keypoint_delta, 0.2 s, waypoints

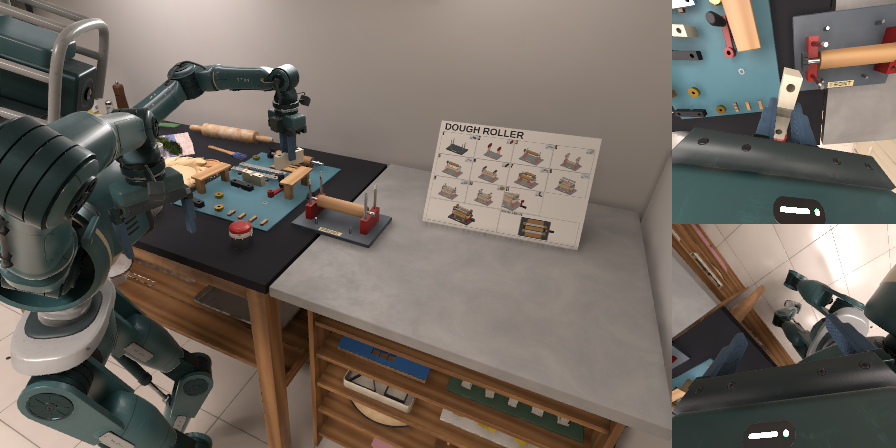R -323 440 666, 0 100 -1, -70 -1 -71, 110. L -133 470 1137, 0 100 0, 68 1 -73, 20. Base. Camera 1573, 0 52 85, 100 0 0

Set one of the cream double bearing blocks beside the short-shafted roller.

R500500500 L537499486490500516513500484 B500500500
